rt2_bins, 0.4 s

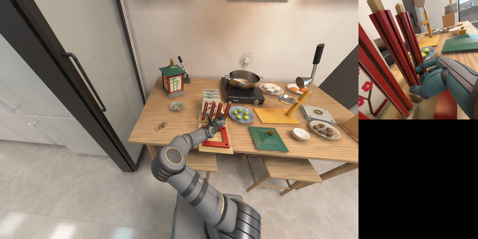R 598 -28 48, 89 7 -45, 8 -100 -1, 11, tips 10 26 104, 25 49 105, 1 51 105. Base. Head 6 46. Camera 20 167 613, 69 7 -72, 10 -100 0

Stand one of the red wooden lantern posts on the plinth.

0 128 128 128 128 128 128 208 126 106 137 134 140 132 130 139 132 128 128 128 128 128
